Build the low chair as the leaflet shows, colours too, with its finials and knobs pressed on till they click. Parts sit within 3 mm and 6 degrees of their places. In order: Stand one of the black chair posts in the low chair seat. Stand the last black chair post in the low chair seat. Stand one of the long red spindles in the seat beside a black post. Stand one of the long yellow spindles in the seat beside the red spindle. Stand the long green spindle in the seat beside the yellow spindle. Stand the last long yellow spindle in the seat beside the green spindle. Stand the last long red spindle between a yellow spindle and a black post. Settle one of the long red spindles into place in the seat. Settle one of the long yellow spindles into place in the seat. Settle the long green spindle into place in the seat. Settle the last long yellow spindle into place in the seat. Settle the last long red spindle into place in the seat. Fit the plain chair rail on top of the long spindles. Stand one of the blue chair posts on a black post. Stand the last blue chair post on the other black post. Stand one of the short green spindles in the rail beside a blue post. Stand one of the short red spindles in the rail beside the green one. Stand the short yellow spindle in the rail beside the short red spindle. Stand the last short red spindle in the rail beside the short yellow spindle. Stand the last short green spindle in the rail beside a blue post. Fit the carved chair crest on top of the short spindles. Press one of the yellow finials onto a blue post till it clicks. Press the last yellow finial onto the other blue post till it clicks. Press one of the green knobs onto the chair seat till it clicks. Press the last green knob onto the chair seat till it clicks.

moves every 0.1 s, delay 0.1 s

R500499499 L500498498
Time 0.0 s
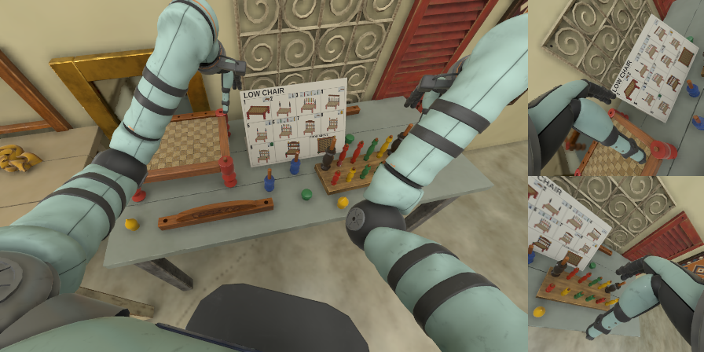C553 R578574345500600500520500598081t513490603i518589604m503590605e545586287 L478576367500600500479500402081t513510603i518411604m503410605e428581314 E512550

hold
R501498498 Li501500500
R501498498 Lm501500500
Li502500500m502500500
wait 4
L501499501i500501500
L500504512t500494501i500509501m500506500
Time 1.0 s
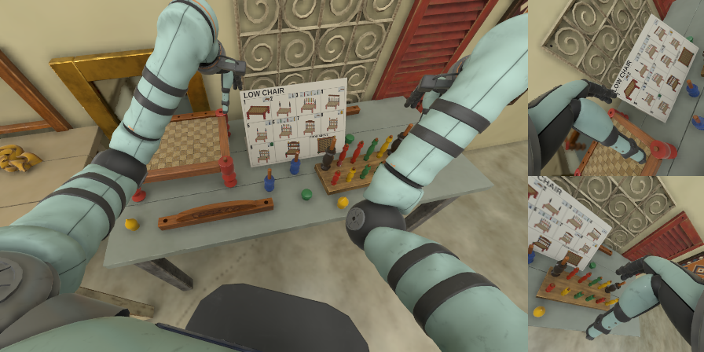C553 R578573345500600500520500598081t513490603i518589604m503590605e545585288 L478576367500600500479500402081t513510603i520411604m505410605e428581314 E512550

L499510524500499500500t500489501i500514501m500512500
L499514534501497500500t500488501i500514501m500512500
L499516540501497500500t500488500i500510500m500512500
L499517542501497500500t500496500i500504500m500505500
L498517542501497500500t500495500i500503500m500505500
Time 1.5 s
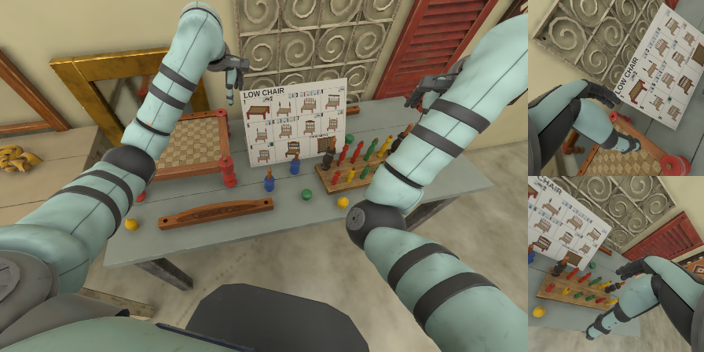C553 R578574345500600500520500598081t513490603i518589604m503590605e545585287 L478583384500600499483499402058t513497605i520428606m505425605e432581315 E512550

L498517542502497500500t500495500m500502500
L498516541502497500500t501482499i500508500m500508499
L499515538502497500500t500499500i501500500m500501500
L499513534502497500500t500486498i500507499m500509499
L499510527t499507500i500497500m500499501
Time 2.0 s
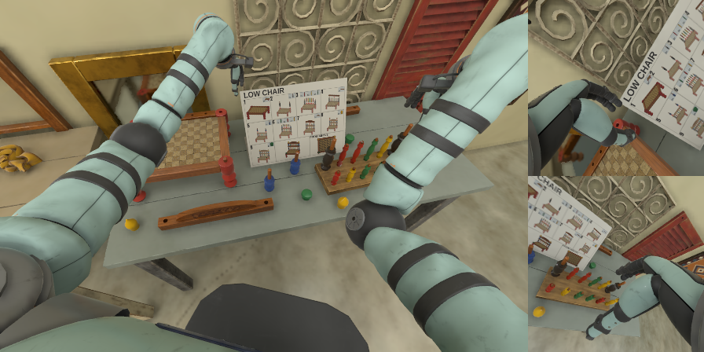C553 R578573345500600500520500598081t513490603i518589604m503590605e545585287 L477593407500600499488499401043t513487605i520432606m505430605e440571320 E512550

L499507519
L499502509m500496500
L499499502t500504500
hold
hold
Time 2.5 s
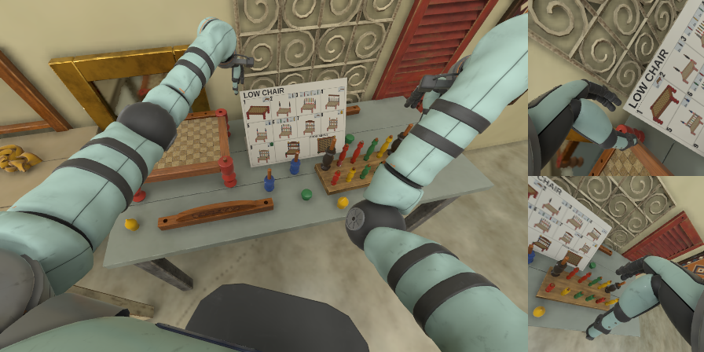C553 R578573344500600500520500598081t513490603i518589604m503590605e545585287 L476597415500600500489500401049t512492604i520430606m505430605e447562322 E512550

L500498497500499500500
hold
hold
Re512505499
Re519508498
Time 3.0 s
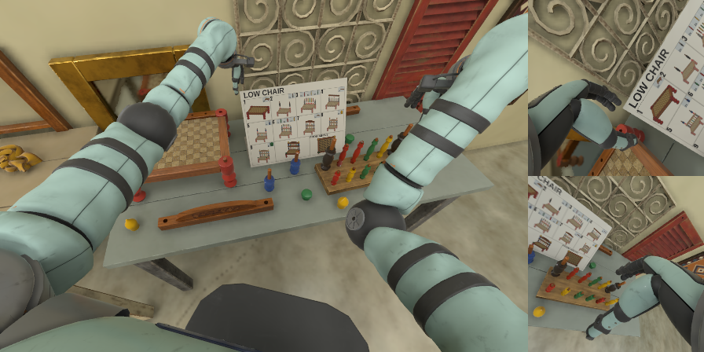C553 R578573345500600500520500598081t513490603i518589604m503590605e545585287 L476597414500600500490500401049t512492604i520430606m505430605e447562322 E512550

hold
hold
L500498498
hold
hold
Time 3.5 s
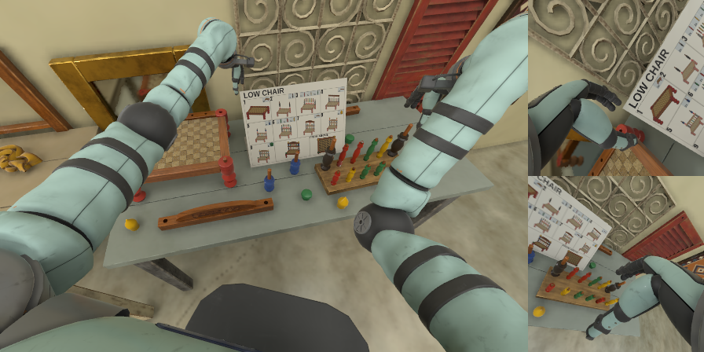C553 R578574345500600500520500598081t513490603i518589604m503590605e549587287 L476597415500600500490500400049t512492604i520430606m505430605e447562322 E512550

hold
B501500497
B503501490
B506502479
B510502467
B513503457
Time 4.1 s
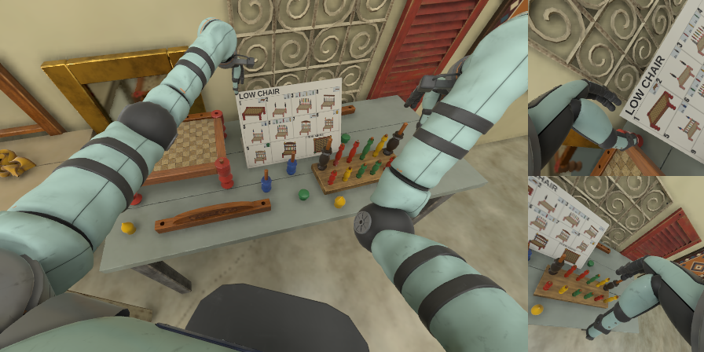C553 R579573345500600500520500598081t513490603i518589604m503590605e550587288 L476596415500600500490500401049t512492604i520430606m505430605e448562323 E512550

B515504448
B518504440
B520504433
B521504428
B522504424
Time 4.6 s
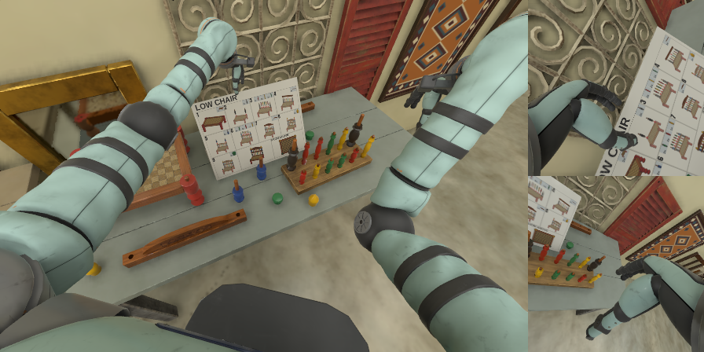C553 R579574345500600500520500598081t513490603i518589604m503590605e550587287 L476597415500600500490500401049t512492604i520430606m505430605e448562323 E512550

B523505423
B523505423
B522504425
B521504429
B520504434
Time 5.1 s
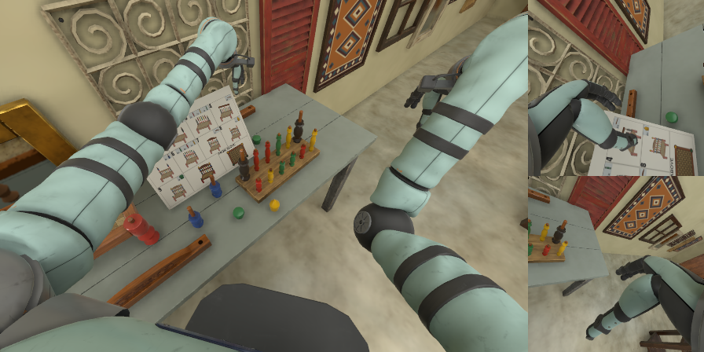C553 R579574344500600500520500598081t513490603i518589604m503590605e550587286 L476597414500600500490500400049t512492604i520430606m505430605e448562322 E512550

B517504441
B515503449
B512503458
B509502468
B506502479
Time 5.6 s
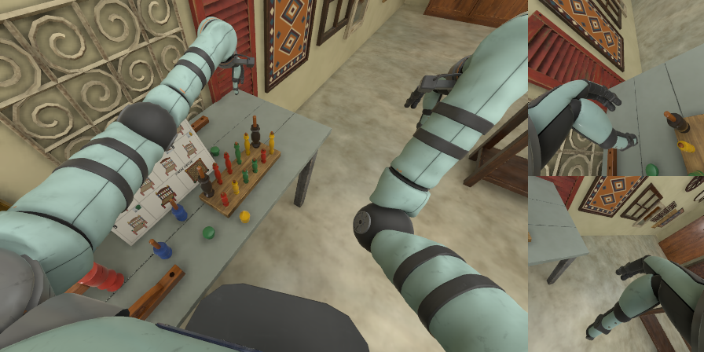C553 R578574344500600500520500598081t513490603i518589604m503590605e549587286 L476597414500600500490500400049t512492604i520430606m505430605e447562322 E512550

B503501491
hold
hold
hold
hold
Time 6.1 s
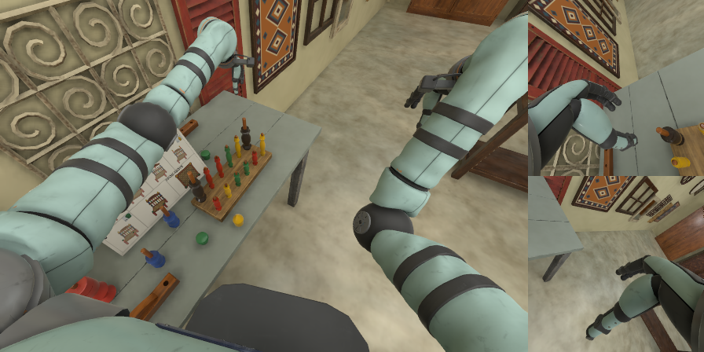C553 R578573344500600500520500598081t513490603i518589604m503590605e549587287 L476597414500600500490500400049t512492604i520430606m505430605e447562322 E512550

hold
R501501499 L500500498
R500506499e511511500 L500506498e503509501
R500514499e517522502 L500515498e504522502
R501523499e518529502 L500523498e503531503
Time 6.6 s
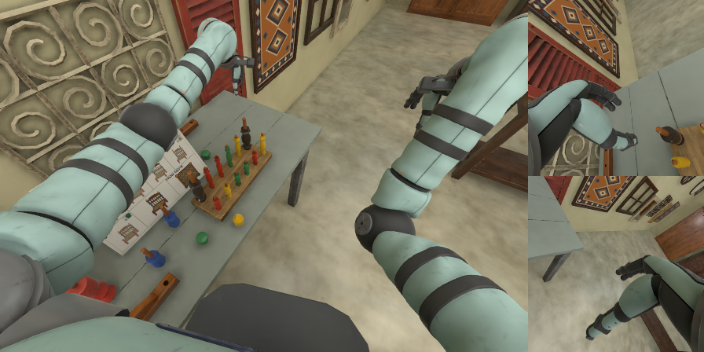C553 R578574344500600500520500598081t513490603i518589604m503590605e551589286 L476597414500600500490500401049t512492604i520430606m505430605e448563322 E512550

R501526500e516530500 L501526499499500500500e503532503
R500523500e505525503 L500523499e502531503
R500518498e492519508 L500518498e501531503
R499516497500500500500e487517509 L499516497e501531503
R499516498e487516509 L499515497e502531503
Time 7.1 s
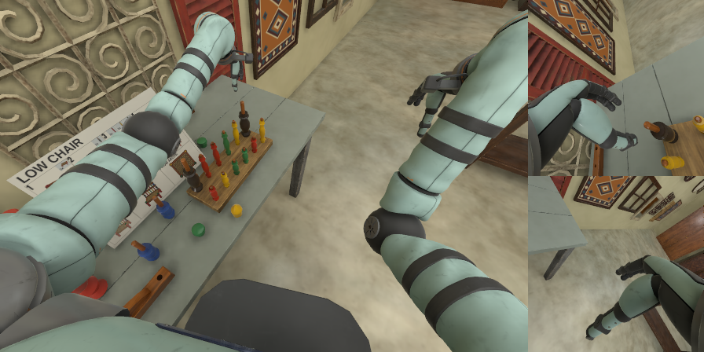C556 R577575340500600500520500598081t513490603i518589604m503590605e553591282 L475599409500600499490499401049t512492604i520430606m505430605e447569318 E512550

R500511498e486512512 L500510498501500500500e503529504
Re489504510 L501502498e505519503
R500497498 L501496498
L500495497
hold
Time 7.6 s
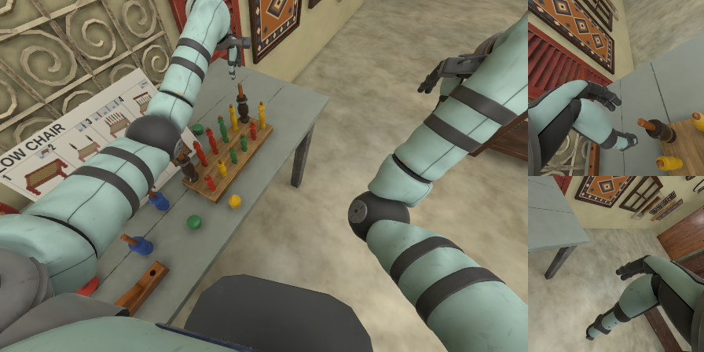C558 R576571335500600499520501598081t513490603i518589604m503590605e544585282 L474594404500600500490500400049t512492604i520430606m505430605e447572315 E512550

hold
hold
E512499
E536496
E568493
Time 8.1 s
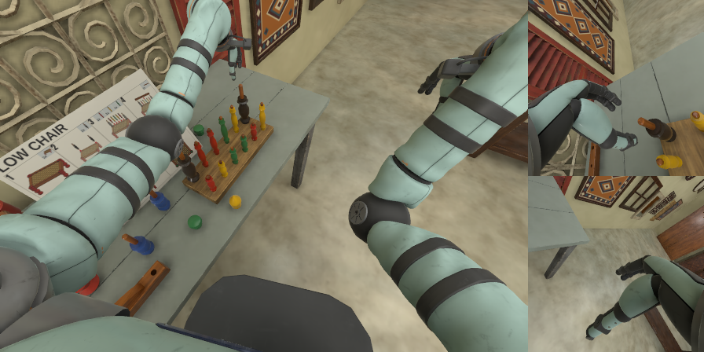C557 R577571334500600499521501598081t513490603i518589604m503590605e545586282 L475594405500600500489500401049t512492604i520430606m505430605e448572316 E513550

E600490
E625488
E641486
E646485
E639486
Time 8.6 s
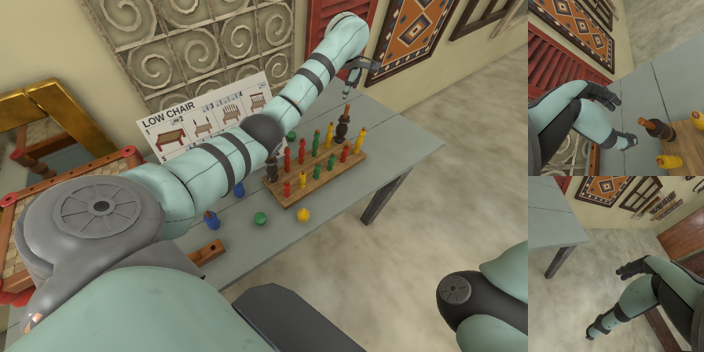C552 R619573280500600499568500574081t513490603i518589604m503590605e565588252 L567596393500600500440500420049t512492604i520430606m505430605e498574330 E544547

E621488
E593491
E558494
hold
hold
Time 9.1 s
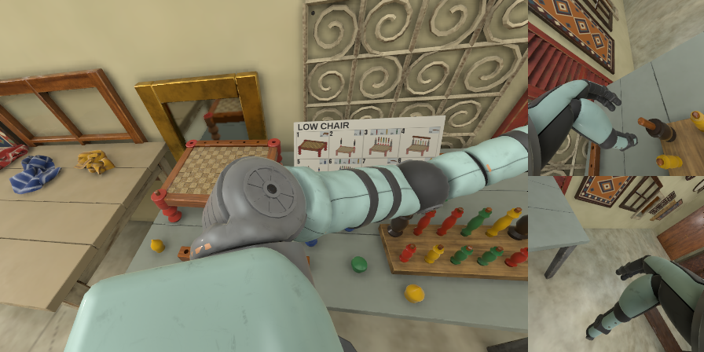C544 R626575201500600499598501520081t513490603i518589604m503590605e565590209 L649598323500600500405500469049t512492604i520430606m505430605e556577311 E579543

hold
hold
hold
hold
L499507497501494500500
L500516495501489500500
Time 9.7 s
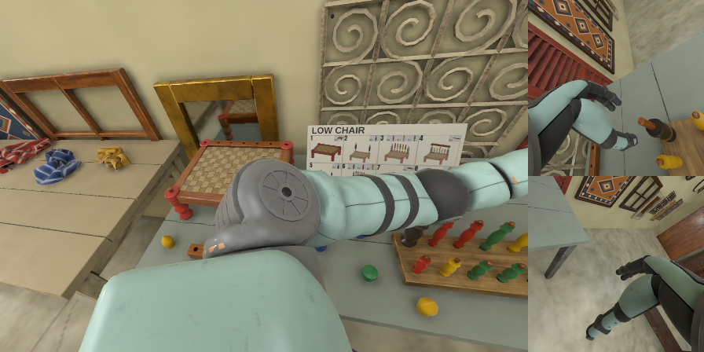C544 R625576196500600499599501517081t513490603i518589604m503590605e564590206 L652599317500600500404500472049t512492604i520430606m505430605e559577309 E581543

L501517494500490500500
L500514495500492500500
L499507498
L498501499500498499500
hold
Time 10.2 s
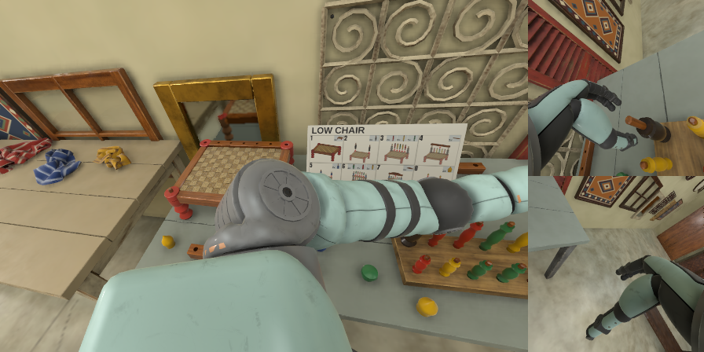C544 R625576196500600499599501517081t513490603i518589604m503590605e564591206 L653607315500600500409500458049t512492604i520430606m505430605e559579306 E581543

L498498499500500500500
hold
L499500499
L499507499
L499515499
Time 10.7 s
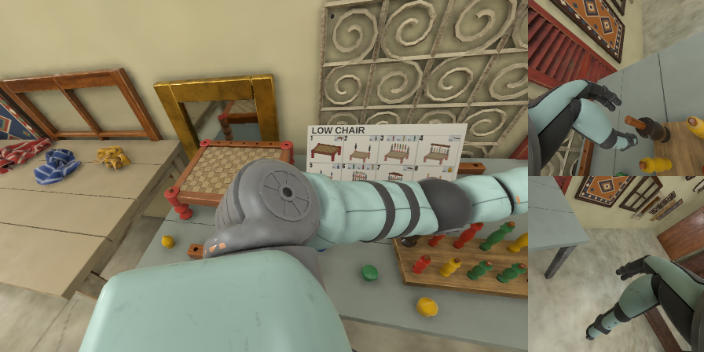C544 R625576196500600499599501517081t513490603i518589604m503590605e564591206 L653607315500600500409500458049t512492604i520430606m505430605e559579306 E581543

L498523500
L498527500
L498527500
L498523499
L498517499
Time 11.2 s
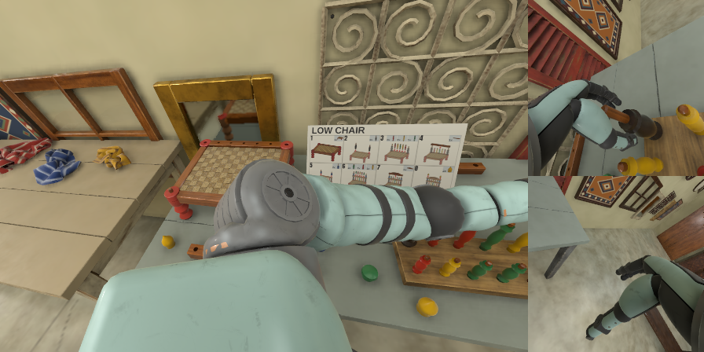C544 R625576196500600499599501517081t513490603i518589604m503590605e564591206 L653622315500600500409500458049t512492604i520430606m505430605e558583305 E581543

L498511500
L498505500
hold
hold
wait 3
L497496498
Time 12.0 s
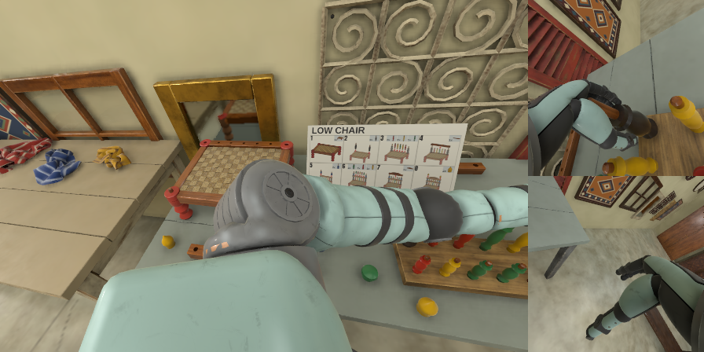C544 R625576196500600499599501517081t513490603i518589604m503590605e564591206 L653626315500600500409500458049t512492604i520430606m505430605e557584305 E581543

hold
L497497499
hold
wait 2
Lt500494500i500504500m500505500
hold
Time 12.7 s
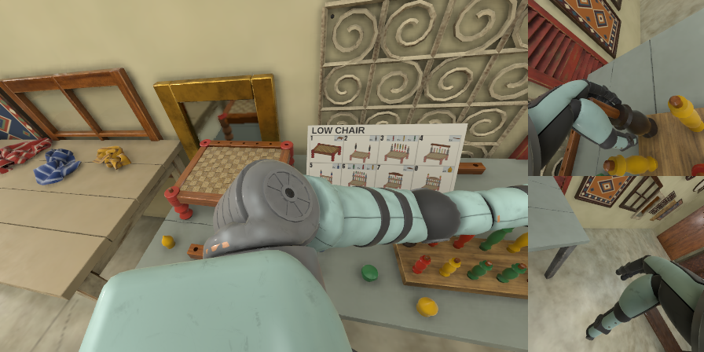C544 R625576196500600499599501517081t513490603i518589604m503590605e564591206 L653626315500600500409500458049t512492604i520430606m505430605e557584305 E581543

Li500504500
Lt500496500i500505500m500505500
Lt500496500i500505500m500505500
Lt500496500i500506500
Lt500496500i500506500m500505500
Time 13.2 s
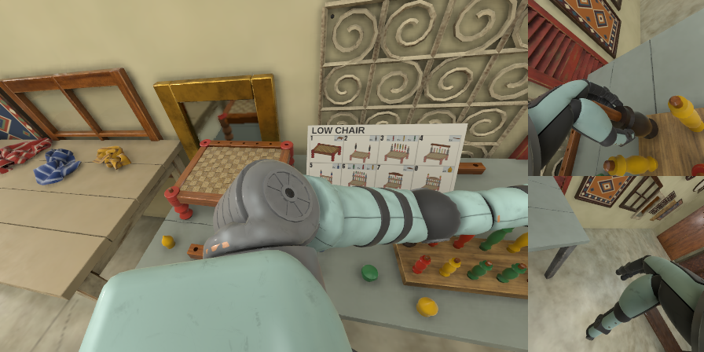C544 R625576196500600499599501517081t513490603i518589604m503590605e564591206 L653626315500600500409500458035t513484604i520437606m505437605e557584305 E581543

Lt500501500i500504500m500505500
Lt501500500i500502499m500499500
Lt501490498i499505498m500502499
Lt502479495i499509498m500506498
Lt502473492i499512497m500511496
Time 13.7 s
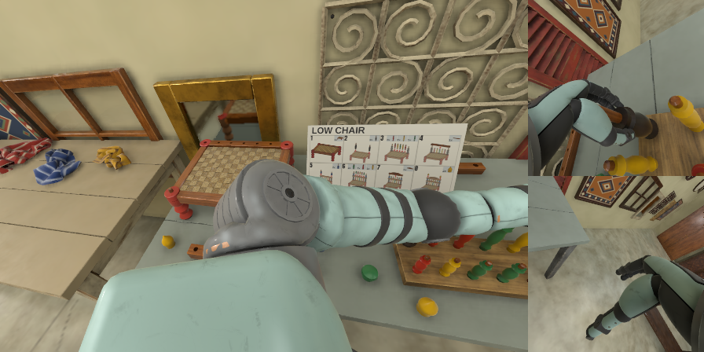C544 R625576196500600499599501517081t513490603i518589604m503590605e564591206 L653626315500600500409500458031t513484604i520440605m505439605e557584305 E581543

L498492499t502476493i499513497
L498480499i498514496m499512496
L498468500501501500500
L497458500502501500500t502479494i498512497m499510497
L493452502504502498500t502476493i499513497m500511497
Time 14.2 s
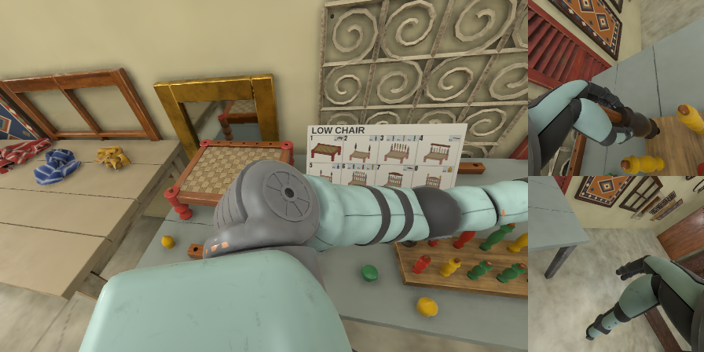C544 R625576196500600499599501517081t513490603i518589604m503590605e564590206 L653616315500600501409500459029t513482604i520441605m505440605e557583305 E581543

L488448505507503496500
L482449509511503495500m500511496
L477453513514502493500i498513497e490510515
L472459517516502492500
L469464519516503492500
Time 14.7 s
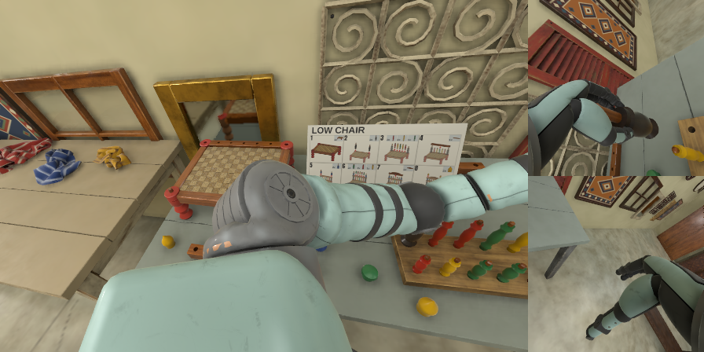C544 R624575196499600499599501517081t513490603i518589604m503590605e564590207 L644590321511597520408517465029t512482604i521441605m505440605e554586310 E581543

L466468522516503492500
L463472524517503492500
L461476526517502493500
L460479528515502494500
L458482529513502494500
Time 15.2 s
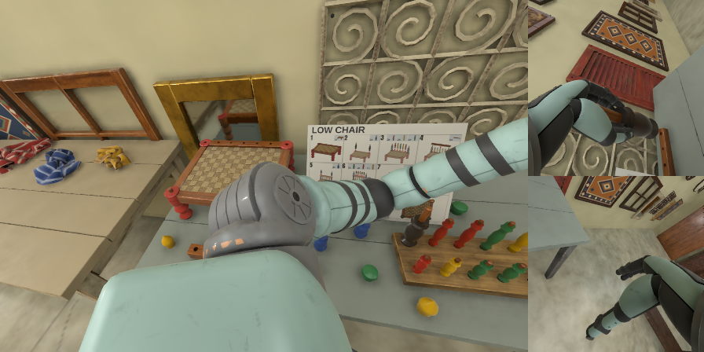C544 R625575196500600499599501517081t513490603i518589604m503590605e564590207 L625574335526584547411540478029t512482604i520441606m505441605e542594323 E581543

L457484530512502495500e461505534
L457485531511502496500
L457487531509502497500
L457488531507502498500
L457489532506502499500
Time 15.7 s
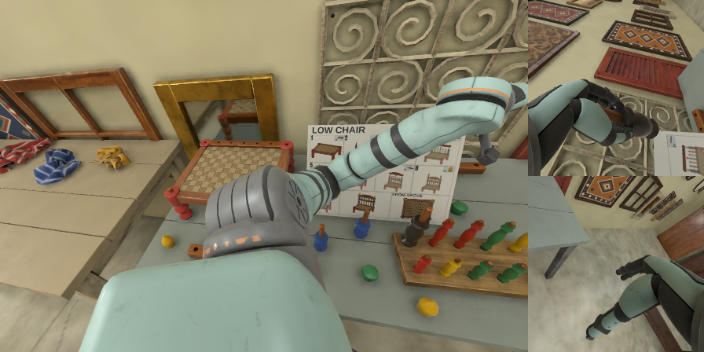C544 R625575196500600499599501517081t513490603i518589604m503590605e565590206 L602566352535571561414550491029t512482604i520441606m505441605e520597340 E581543

L457490532505502500500
L456491531
L456492531501501501500
L456493532499501502500
L456493532498501504500
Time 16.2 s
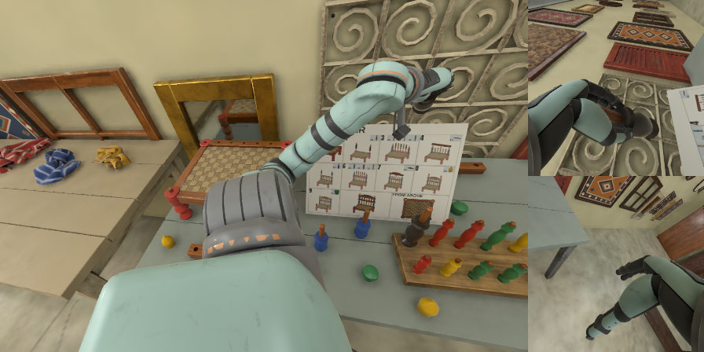C544 R625575196500600499599501517081t513490603i518589604m503590605e565590206 L579562370538568563414550497029t512482604i520441606m505441605e494596349 E581543

L456494531497502505500
L456495531495502505500
L456496531493501505500
L455497531492501506500e476490501
L455498531491501508500
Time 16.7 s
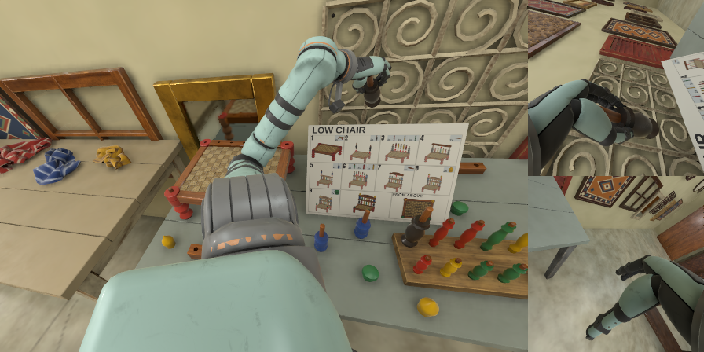C544 R625575196500600499599501517081t513490603i518589604m503590605e565590206 L555561387534577555409542496029t512482604i520441606m505441605e474591351 E581543

L455499531490502509500
L455500530489502509500
L456502529488502509500
L456505529487502510500e487475506
L456508528486502511500e490474506
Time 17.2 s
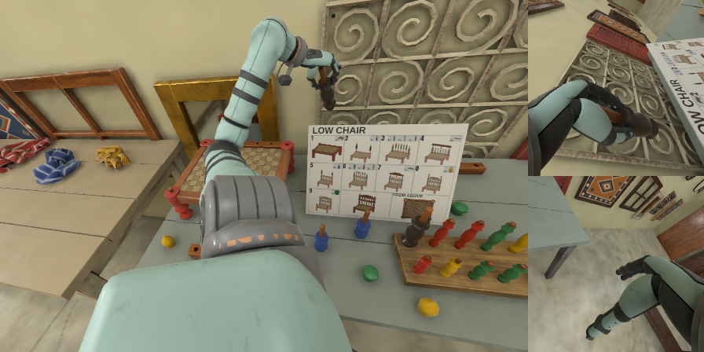C544 R625575196500600499599501517081t513490603i518589604m503590605e565591206 L530563403522591535404526494029t512482604i520441606m505441605e462580353 E581543

L457511526485502511500e492472506
L460517525485503511500e497473506
L462524523486503511500
L468531518488503510500
L478536511491503507500
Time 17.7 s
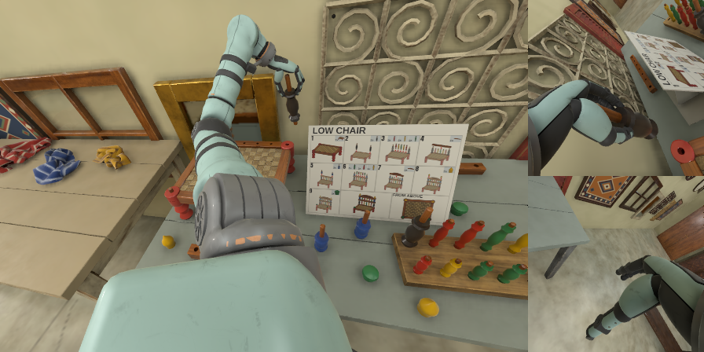C544 R625576196500600499599501517081t513490603i518589604m503590605e565591205 L507573417506600507400506496029t512482604i520441606m505441605e459566356 E581543

L487535506495502505500
L494528502
L498518499
hold
L499499498t503478494i498512497m500510497
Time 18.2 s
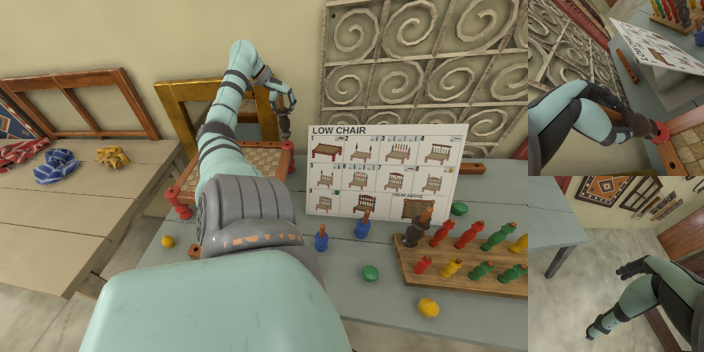C544 R625576195500600499599501517081t513490603i518589604m503590605e565591205 L502589419500600500400500498029t512482604i520441606m505441605e460569356 E581543

Lt503476493i498513496m500511496
hold
hold
hold
L500498498
hold
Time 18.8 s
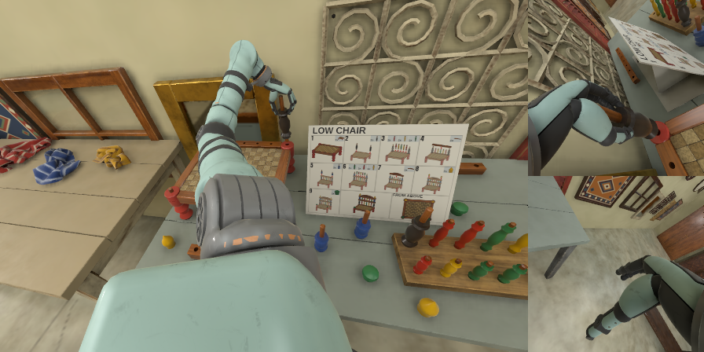C544 R625576195500600499599501517081t513490603i518589604m503590605e565591205 L502589419500600500400500498029t513482604i520441605m505441605e460569356 E581543

hold
hold
L502503500499500503500
L504507501499500505500
L503506500
L501505499500500501500
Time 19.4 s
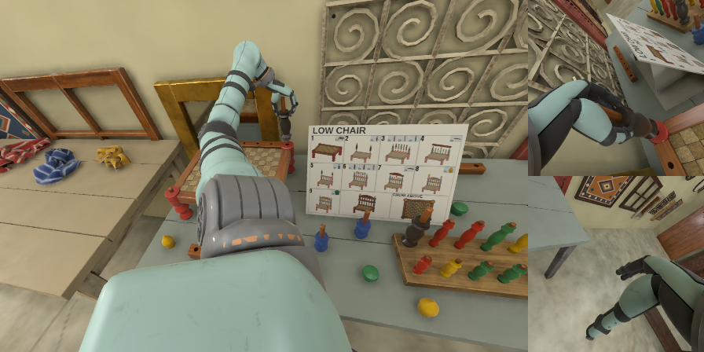C544 R625576196500600499599501517081t513490603i518589604m503590605e565591205 L504591419496600499400496498029t513482604i520441605m505441605e462569356 E581543

L499505499
L499506499
L499507498
L499506498
L499505499
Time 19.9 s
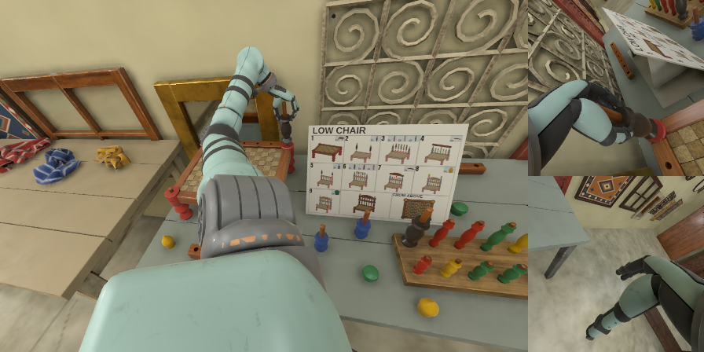C544 R625576195500600499599501517081t513490603i518589604m503590605e565591205 L504596420495600499400495498029t513482604i520441605m505441605e462571356 E581543

L499504499
hold
hold
Lt502481495i498510498m500508497
Lt501494499i499503499m500503499
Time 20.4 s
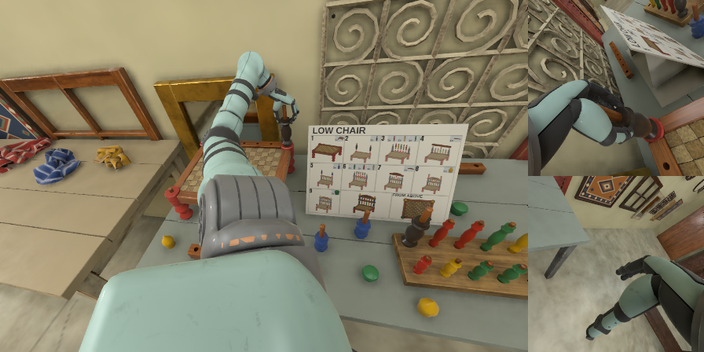C544 R625576196500600499599501517081t513490603i518589604m503590605e565591205 L504598420495600499400495498029t513482604i520441605m505441605e463572356 E581543

Lt500501500i500499500m500499500
Lt500501500i500499500m500499500
Lt500501500i500498500m500498500
Lt500502500i500498500m500498500
Lt500505500i500494500m500494500
Lt500509500i500491500m500491500
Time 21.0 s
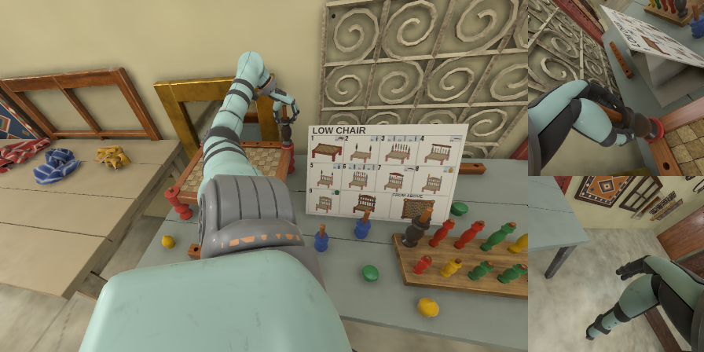C544 R625576196500600499599501517081t513490603i518589604m503590605e565591205 L504598420495600499400495498035t513485604i520438605m506438605e463572356 E581543

Lt500507500
Lt500504500
hold
hold
Lt500499500
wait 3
L499496499
L499486498
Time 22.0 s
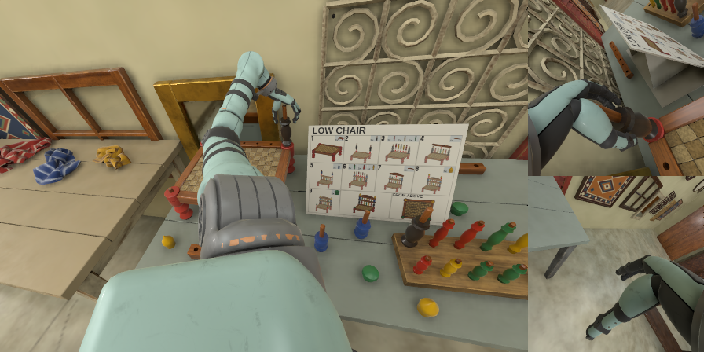C544 R625576196500600499599501517081t513490603i518589604m503590605e565591205 L504598420495600499400495498050t512492604i520429605m506429605e463572356 E581543

L499475498
L499464498
L501458497500501500500e505476507
L508461489500504500500
L516470478500506500500
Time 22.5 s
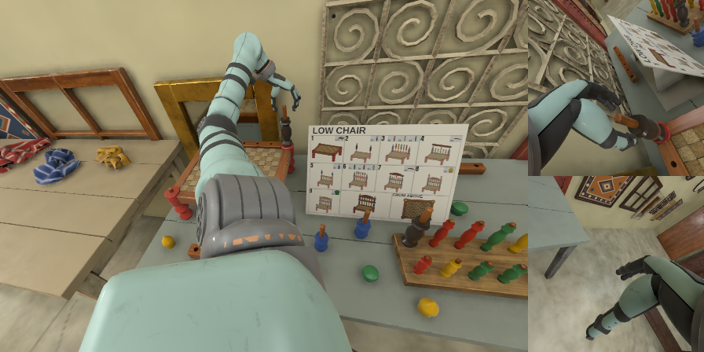C544 R625576195500600499599501517081t513490603i518589604m503590605e565591205 L504584419495600499400495499050t512492604i520429605m506429605e463564358 E581543

L523487468500509500500
L528503461499511499500
L531510459499512499500
L531510458499513499500
L531510458499515498500
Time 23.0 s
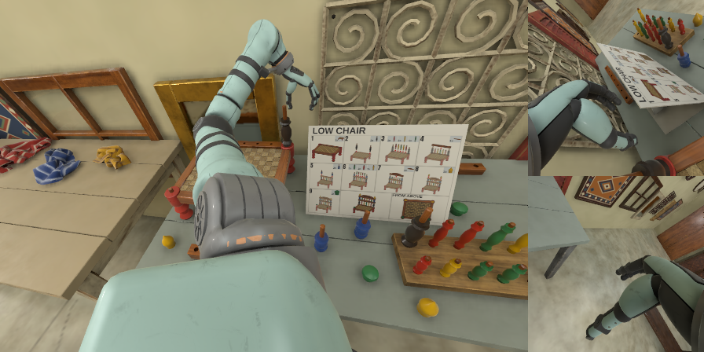C544 R625576196500600499599501517081t513490603i518589604m503590605e565591205 L518579403495600500401495516050t512492604i520429605m506429605e460566356 E581543

L532511458499515498500e509515500
L532511458499515499500e513514501
L532510458499516499500e515511502
L532510458498517498500
L531511458498517498500
